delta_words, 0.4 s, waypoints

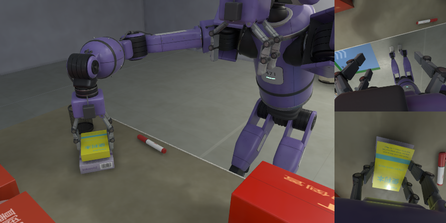R -237 471 741, 0 100 0, 96 0 27, 83. L 173 202 659, 0 100 0, -75 0 67, 128. Camera 530, -1 44 90, 100 1 0

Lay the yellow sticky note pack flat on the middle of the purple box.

R down 7 tipaway 0 close 10 L right 0
